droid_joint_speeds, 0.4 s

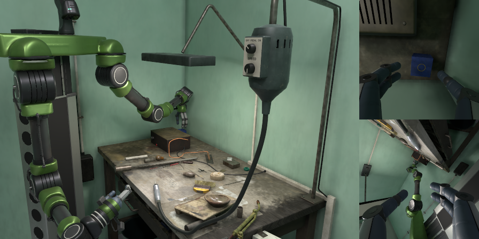R joints 28 -5 94 113 -100 153, 378 -152 117, -27 96 1, -77 -21 -60, 45, tips 0 -31 145, 12 30 147, -12 31 147. L joints 78 44 64 -35 -88 -122, 152 877 97, 0 -1 -100, -78 62 -1, 74, tips 0 47 146, 12 -45 147, -12 -45 146. Torso joints 502. Base. Camera 984 -968 645, -40 88 -25, 91 42 1

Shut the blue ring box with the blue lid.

[0.00, 0.00, 0.00, 0.00, 0.00, 0.00, 0.64, 0.000, 0.000, 0.000, 0.000, 0.000, 0.000, 0.000, 0.000, 0.000, -0.11, -0.22, 0.70, -0.07, -0.45, -0.20, 0.41, 0.000, 0.000, 0.000, 0.000, 0.000, 0.000, 0.000, 0.000, 0.000, 0.000, 0.000, 0.000, 0.000]
